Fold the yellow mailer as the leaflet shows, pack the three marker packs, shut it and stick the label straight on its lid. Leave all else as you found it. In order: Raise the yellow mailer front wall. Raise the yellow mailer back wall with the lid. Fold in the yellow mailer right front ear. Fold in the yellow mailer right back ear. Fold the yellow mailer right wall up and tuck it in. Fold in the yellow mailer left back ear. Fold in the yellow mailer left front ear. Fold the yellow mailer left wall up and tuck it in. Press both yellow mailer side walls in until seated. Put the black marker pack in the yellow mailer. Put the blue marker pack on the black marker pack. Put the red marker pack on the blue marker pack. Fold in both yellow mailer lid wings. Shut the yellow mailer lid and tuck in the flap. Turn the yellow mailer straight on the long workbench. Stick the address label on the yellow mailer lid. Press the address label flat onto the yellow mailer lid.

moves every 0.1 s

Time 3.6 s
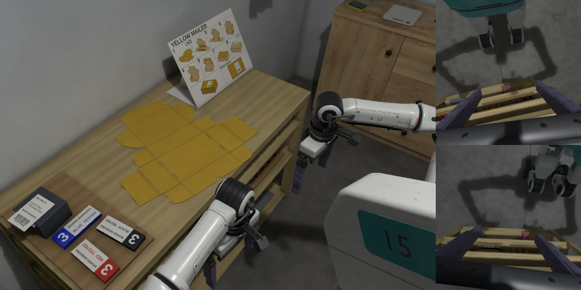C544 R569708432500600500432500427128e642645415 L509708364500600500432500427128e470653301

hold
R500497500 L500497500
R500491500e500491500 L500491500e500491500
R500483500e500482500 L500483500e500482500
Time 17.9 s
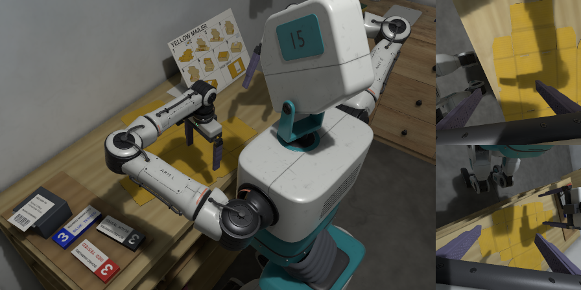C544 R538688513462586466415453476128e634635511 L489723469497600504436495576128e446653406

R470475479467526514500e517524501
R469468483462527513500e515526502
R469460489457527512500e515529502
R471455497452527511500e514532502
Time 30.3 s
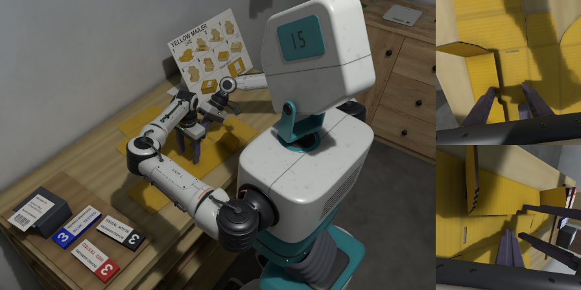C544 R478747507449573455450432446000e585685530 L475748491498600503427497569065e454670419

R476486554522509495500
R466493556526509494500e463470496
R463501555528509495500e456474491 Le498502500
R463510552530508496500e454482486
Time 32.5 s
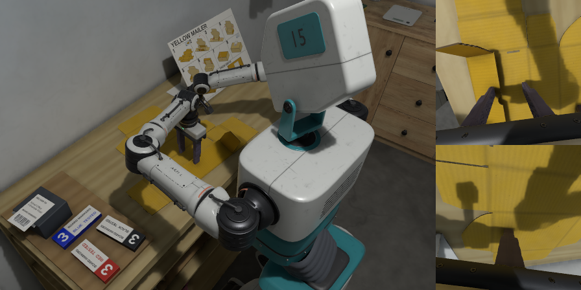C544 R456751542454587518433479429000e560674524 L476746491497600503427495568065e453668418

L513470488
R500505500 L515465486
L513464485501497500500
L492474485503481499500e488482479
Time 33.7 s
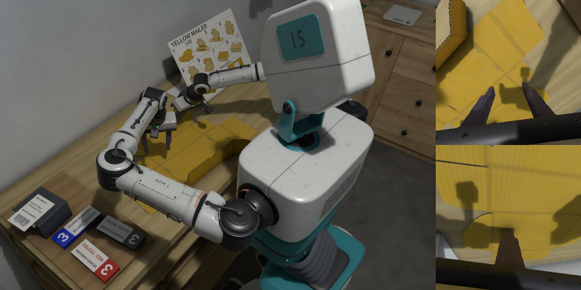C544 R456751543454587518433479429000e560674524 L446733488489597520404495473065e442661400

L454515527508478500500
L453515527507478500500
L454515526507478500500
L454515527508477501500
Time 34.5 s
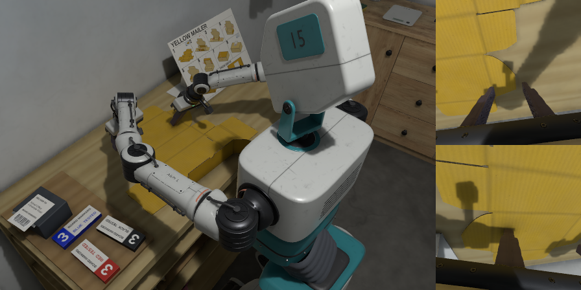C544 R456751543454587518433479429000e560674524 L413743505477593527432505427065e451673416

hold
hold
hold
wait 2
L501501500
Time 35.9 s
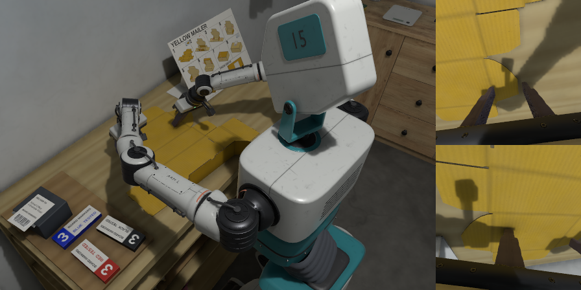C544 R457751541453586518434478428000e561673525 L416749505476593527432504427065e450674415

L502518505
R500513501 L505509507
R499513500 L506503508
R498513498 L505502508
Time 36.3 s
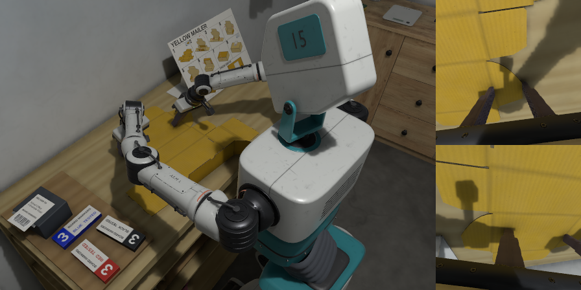C544 R457751541453587518433479429000e561673524 L417752507476593527432503426066e452677417

R497513497 L506500508
R496513496 L507497508
L507494508
L507491508
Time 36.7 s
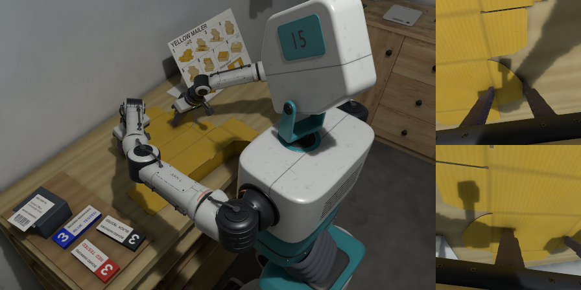C544 R457751541454587519433480429000e560673524 L417750507475593526433502426068e453676418

L508488509
R497513497 L510485511
L513484514
R498513498 L516483517
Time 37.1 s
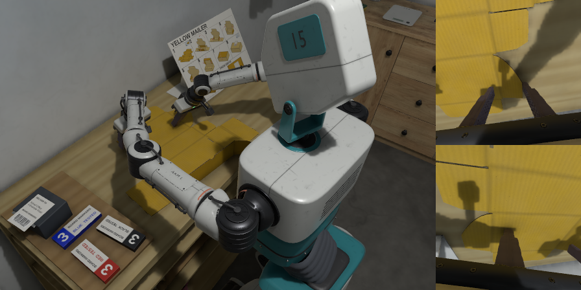C544 R457751541454587519433480429000e560673524 L419743509474593526433502426068e454673419

R498512498 L519483520
R499511499 L520487522
R501509501 L512488517
L508493511
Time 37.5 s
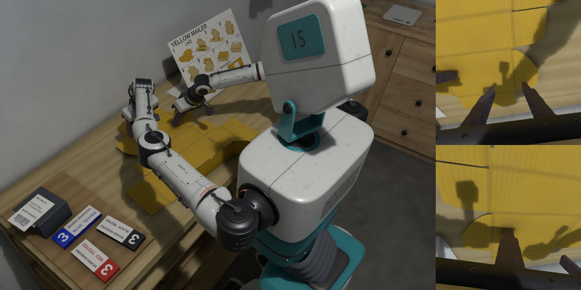C544 R457751541454587518433479429000e561673524 L426737517476593527432504427065e460671425

hold
R501509501
hold
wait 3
L499502501
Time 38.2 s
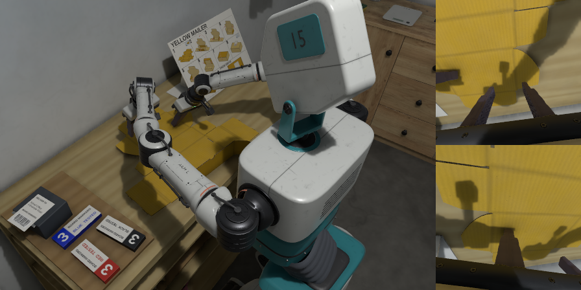C544 R457751541453587518433479429000e561673524 L427736517476593527432504427065e461670426

hold
hold
hold
L487503493504500498500
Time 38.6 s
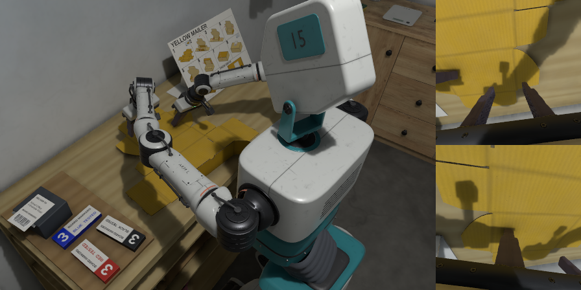C544 R457751541453587518433479428000e561673524 L426737517477593528432505427065e461670426

L475505485508501496500
L469506480509501495500e466503464
L472507483508501495500e475503467
Re498502499 L478511487507500496500
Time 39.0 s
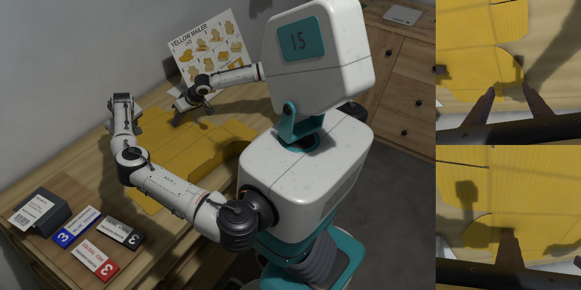C544 R457751541453587518433478429000e561674524 L414739509483590540432519429065e448672412

R501510501 L484517491505500497500
R501511501 L493522497
R501513501 L499527501
L502521504
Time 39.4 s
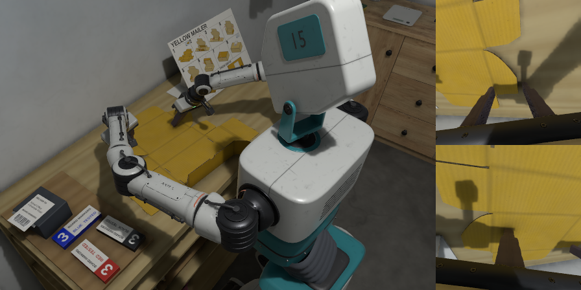C544 R457751541453586518434478429000e561673524 L412748508485589543432522430065e446677409

L502514504500500500500
R501513500 L505507507
R500513499 L507502509
R499513498 L507501509
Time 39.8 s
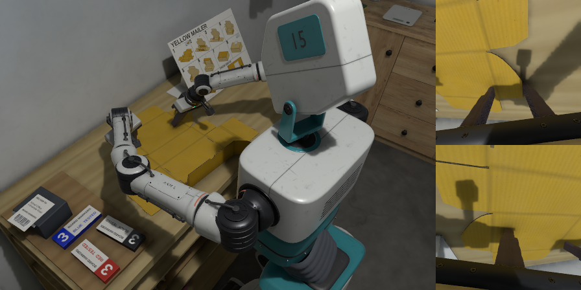C544 R457751541453586518433479429000e561673524 L414750510484589543432522430066e448679411

R498513497 L504498507
L505493507
L506489507
L507485508
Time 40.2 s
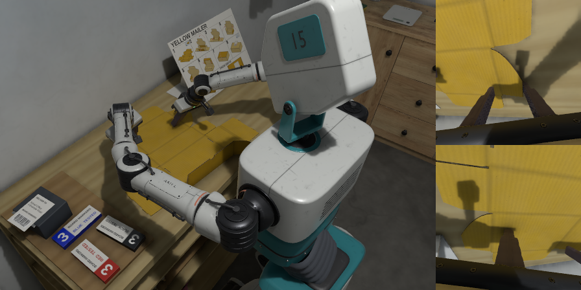C544 R457751541454587519433480429000e560673524 L415746511484589542432521429066e448677412

R499513498 L509483510
L511481513
R500512499 L513482515
R501511500 L515484517
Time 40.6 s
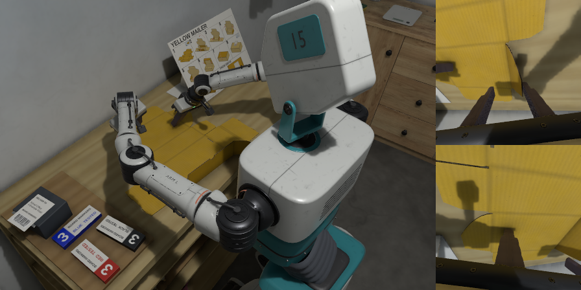C544 R457751541453587518433479429000e560673524 L420738516485589543432522430066e450673415

R502509500 L515487517
L509492511
hold
L499500501
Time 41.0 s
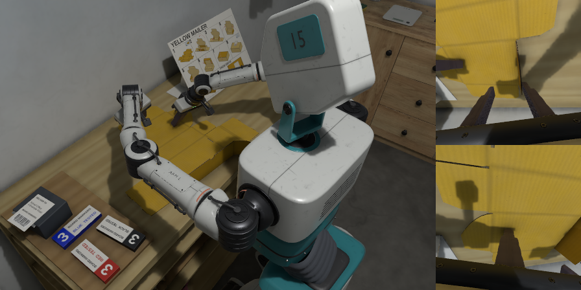C544 R457751541453587518433479428000e561673524 L423735519485589543432522430066e453672418

hold
L499501497500500498470
L495502477499502491500
R501508501 L491504458500504484500
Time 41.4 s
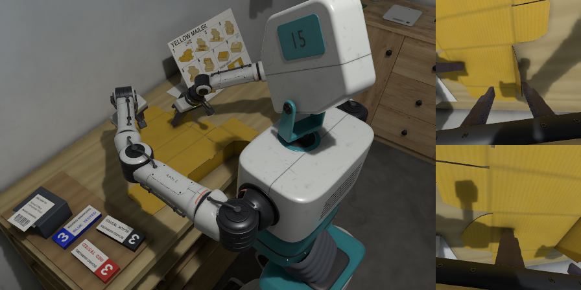C544 R457751541453586518434478428000e561673524 L422735513493590543433527431065e450672415

R499504503500501498500 L488508460513502479500e465522439
R499498504498502499500 L488512473526499476500e470537432
R510489495490500500500 L487516480531498474500
R526481482482497501500 L488516485530497476500
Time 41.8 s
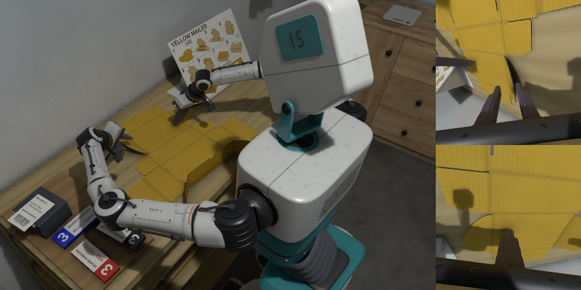C544 R460748540454588509433472431000e562673525 L416741501521566572451571449036e439687389

R542483471477494504500 L492513494521497484500
R551490462473492507500e566513516 L498512503510499492500
R557494460472491508500e568518510 L503510510504500496500
R557495459472491509500e564520503 L504510512502500498476
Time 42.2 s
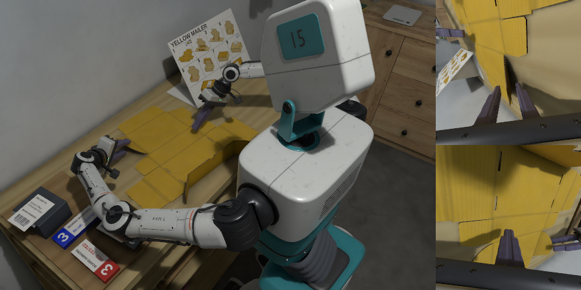C544 R482744524446579471445441441000e588677532 L416745503527551581461583460036e442698388

R553499459475492509500 L504510512
R548504462478493510500 L504509514500499500500
R544508464480493510500 L504509514
R540511467483493509500 L505511515
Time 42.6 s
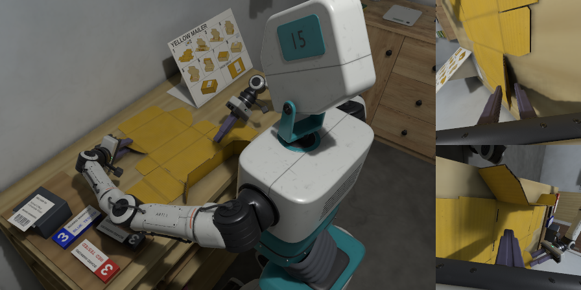C544 R502746508440558444460418458000e611686529 L418749508527551582461583460019e445699394

R527520478488495506500 L506512514
R513524489494498504500 L502504509502500500500
R504517496 L503496505506503502500
R502511498499499499500 L504484501511505506500
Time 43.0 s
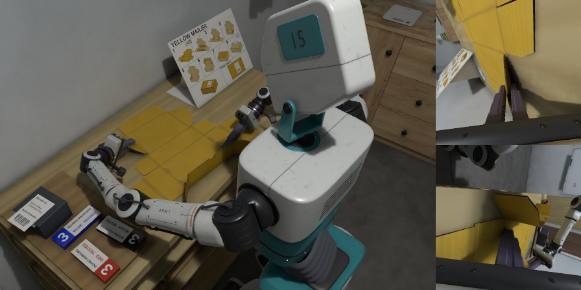C544 R507751504438548438467412465000e616692526 L419748512528547584458585467012e447700400

L505469495517508511500
L508460491520511515500
L513458487523514517500e495509474
L518458483525517517500e498508481
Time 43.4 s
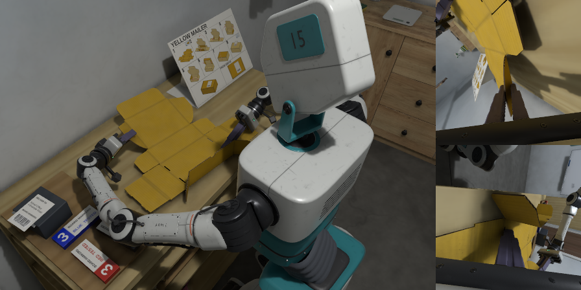C544 R507751504439548437467412465000e616692526 L423731507535527590436577502013e445704388

L522462478525521519500e500505492
L526466475524524521500e500500502
L529472473522526523500e499494506
L532477472521527526500e497490507
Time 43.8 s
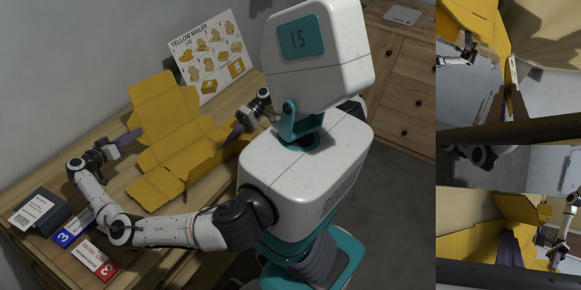C544 R507751504439548437467412465000e616692526 L434717495559513580425544549013e444705385

L534483470519528530500e495488503
L535488469518527533500e493488496
L537495468516526536500
L538502469514524539500
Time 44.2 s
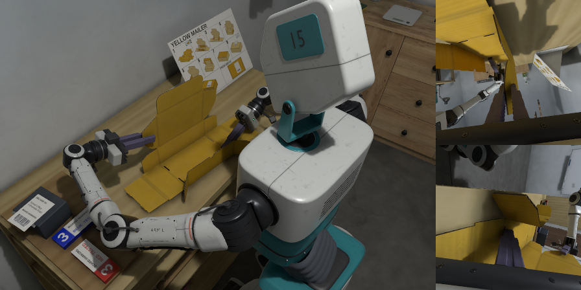C544 R507751504438548438467412465000e616692526 L449713481575531559441491580013e441701382

L537509469513522542500
L535516470513519544500
L532521472513516543500e495493459
L529524475512513542500
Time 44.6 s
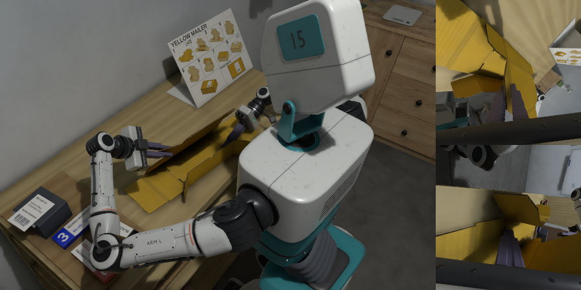C544 R507751504438548437467412465000e616692526 L463720468556565551484448584012e439698366

R502510498 L526525478511510538500
L522524483510508533500
L513515490506505520500
L505505497502502506517
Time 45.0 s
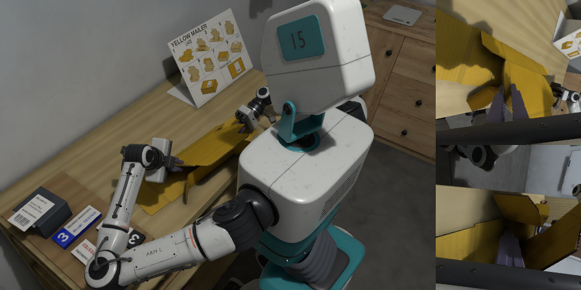C544 R507751504439548437468412465000e616692526 L471728462532577556515438577012e440697353

L496496503498498490500
L489487508496494477500
L485482511496492472500
L484482511496491472500
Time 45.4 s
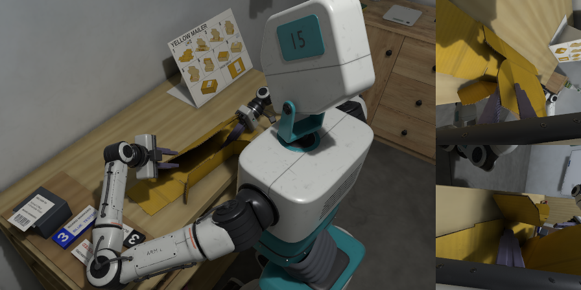C544 R507751504439548437467412465000e616692526 L466722465550566556488441580029e440698355

L483484512496491473500
L482487513496490474500
L481488513495490474500
L479488515494489473500
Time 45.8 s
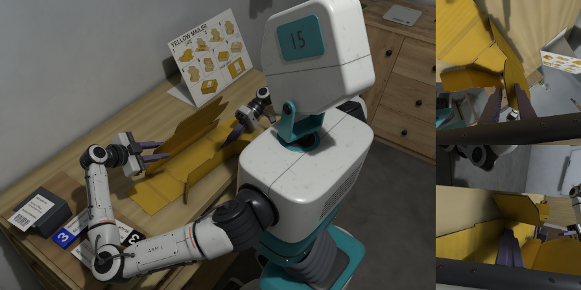C544 R507751504439548437467412465000e616692526 L458716471564546561455459579029e440701361

L472489521492486467500
L463490526488483461500e502504526
L456494526484484463500e499496533
L453497522481486469500e497488537
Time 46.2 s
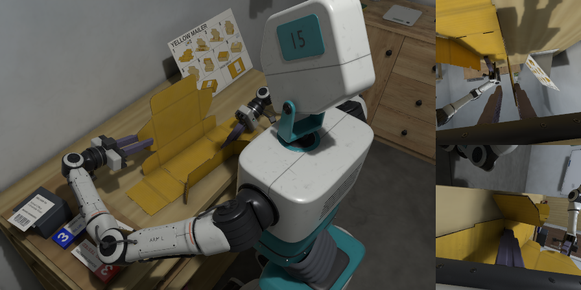C544 R507751504439548437467412465000e616692526 L441712481568523569428507569029e441703372

L451500510480489476500
L453502497482493485536
L468515492485499503500
L484529492486506519500
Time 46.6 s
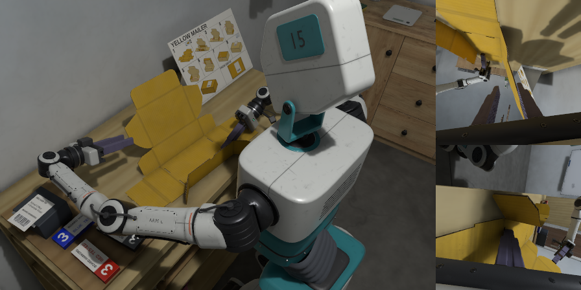C544 R507751504439548437467412465000e616692526 L426716480567533567425531559052e440692387

L491536492486510526500
L491537491487511527500
L490537491487511526500
L490533492488510524500
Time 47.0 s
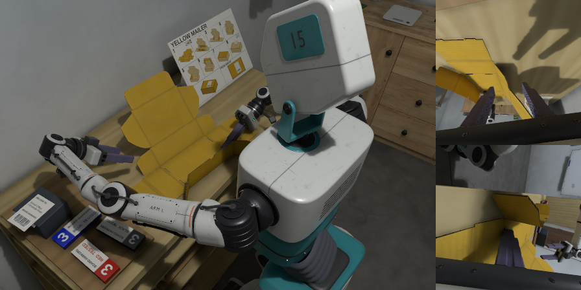C544 R507751504439548437467412465000e616692526 L422731476556568547427514567065e440685394

L494520495493506515500
L497507498497502506500
hold
hold
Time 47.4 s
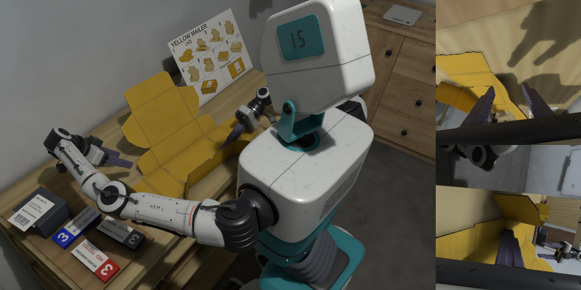C544 R507751504439548437467412465000e616692526 L421735475551575542428510569065e440684394

hold
hold
L500500501
L501500501
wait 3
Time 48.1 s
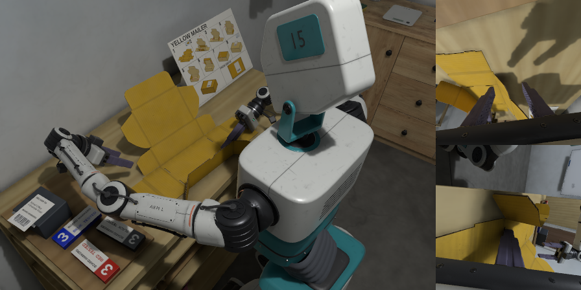C544 R507751504439548437467412465000e616692526 L421734475551575542428510569065e440684394

L519511512500500497500e501507500
L538521524501500494500e504517501
L547523532506499489500e507526502
L547518533511497486460e509533499
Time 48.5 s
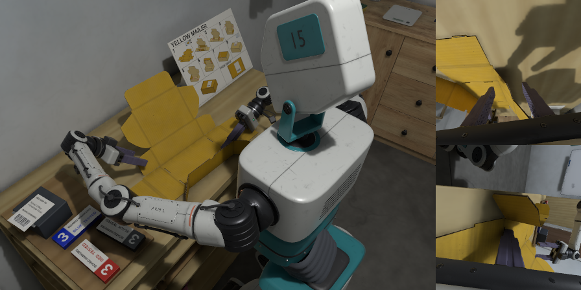C544 R507751504439548437467412465000e616692526 L435741484557569545429514569065e441691394

L544512527513497486460e509535491
L538506519514497489460
L526502507511498495500
R502510498502500497500 L516500496507500501500
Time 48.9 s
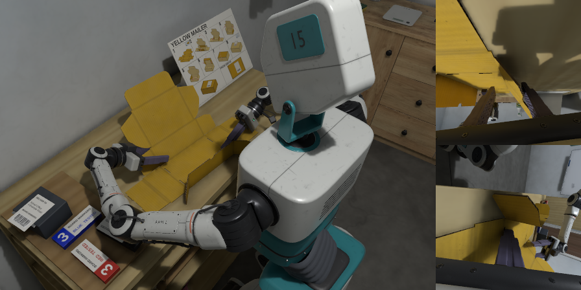C544 R507751504439548437467412465000e616692526 L451744492564550558428512569052e444704388

R501507498503500496500 L508500494503501502460
R501502500504500495500 L503502498501500501470
R505490509505500493500e502483504 L500503500
R512480520508498494540e505477504
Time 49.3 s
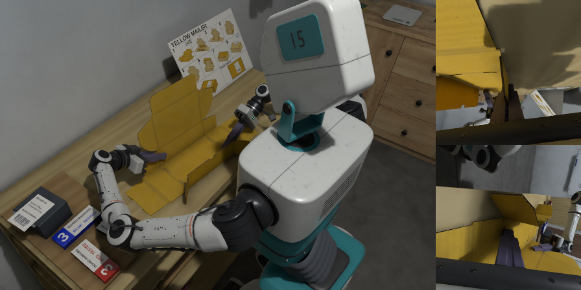C544 R508749505442555440462416461000e616688527 L453744490563550559428508569002e444706383

R522480530517488504500 L499504500
R532490534525477514500 L499505500
R536495536528472518500
R536496533528472519540 L500506500500500500500
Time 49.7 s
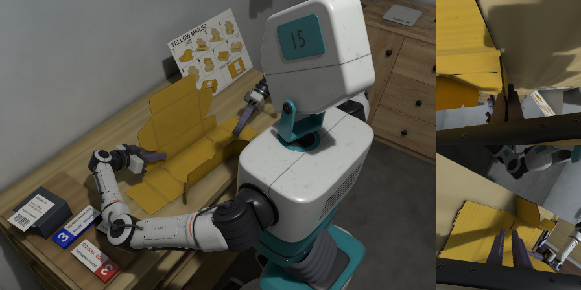C544 R521743519448565445490431428027e622683526 L453744490563550559428509569002e444705384

R534497519527471521539
R531499503526470522500
R528501489525469522500
R526502481523469522500
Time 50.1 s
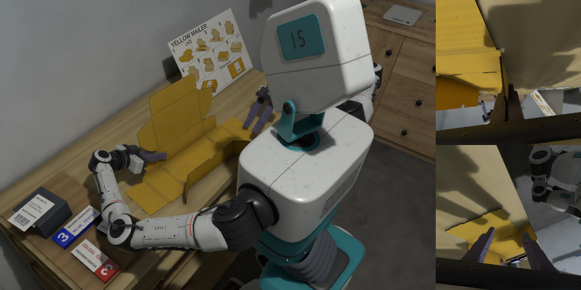C544 R535742522450570449544469415066e633679521 L453744490563550559428509569002e444705384

R526503474519473519500
R524504470515479514500
R522506464509488507500
R520508460
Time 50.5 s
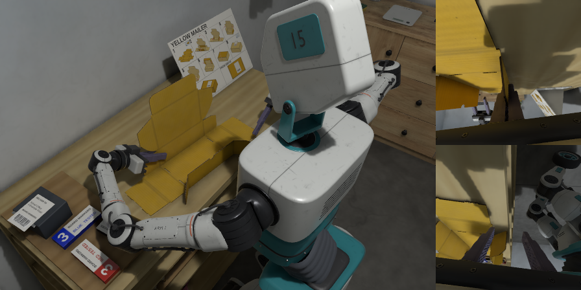C544 R546744509450571450571500430066e644672514 L453744490563550559428509569002e444705384

R513508460501500499500
R504508464501500498500
R490507470502500497500
R478507481502500497500
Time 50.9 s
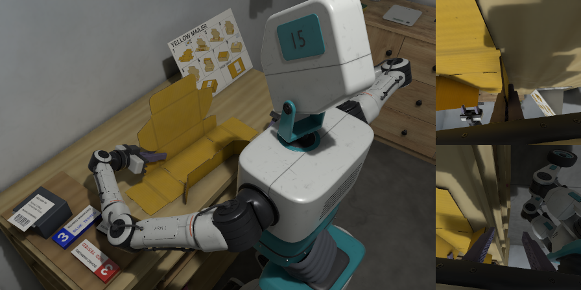C544 R547748493452573452571501430066e647669511 L453744490563550559428509569002e444705384

R465505515503500499500
R458503546506500499500e465525525
R461502541509500497500
R467500521512500495500
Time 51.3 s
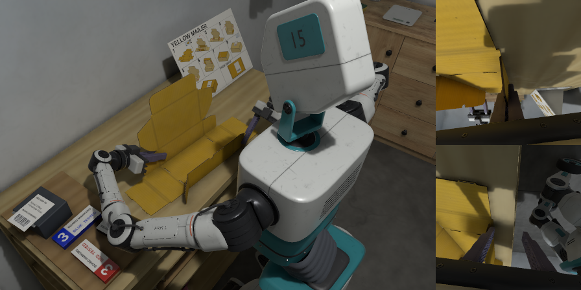C544 R532749504455579458572504431066e634679521 L453744491563550559428509569002e444705384

R467497503512501493500
R463494492510502492484
R466492480505501493500 L500506500
R472491472500500496464
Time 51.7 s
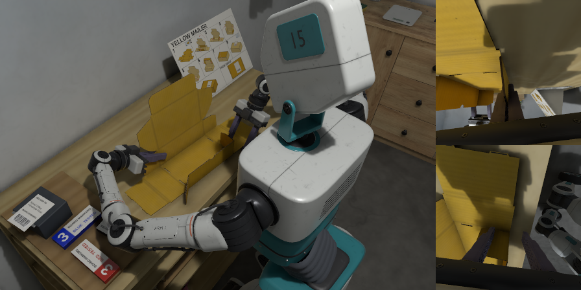C544 R517747501464588470571506430056e616684528 L453744490564549559429509569002e444706384

R480494475498500498500e473501507
R486497483498500498465e479501504
R492498492e490501502
R497499497
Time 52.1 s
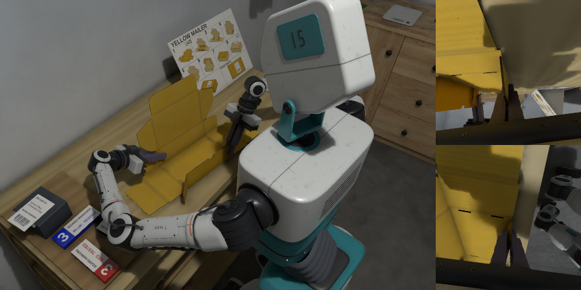C544 R511745494467589468571502430007e607685530 L453744490564549559429509570002e444705384

R498499498499499501500
R498500498499498501513
hold
hold
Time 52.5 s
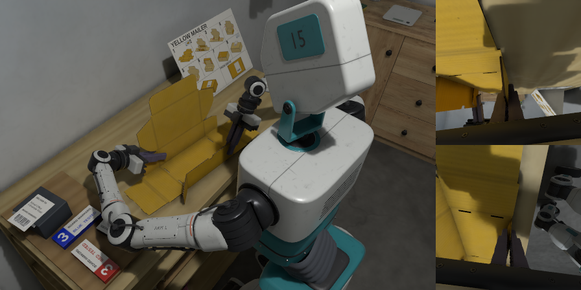C544 R511745494466589468571502429012e607685530 L453744490564549559429509570002e444705384

hold
hold
L500506500
hold
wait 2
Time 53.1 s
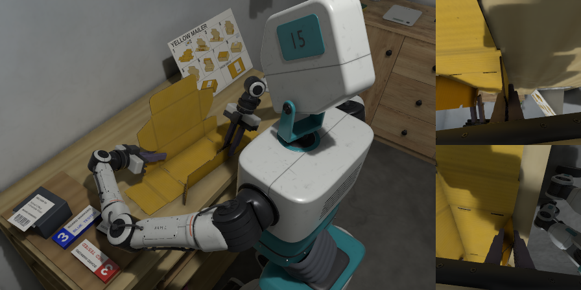C544 R511745493466588467572502431020e607685530 L453744490564550559429508570002e444705384

hold
R500501501
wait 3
R511488515498500501540
R523476532495500502540
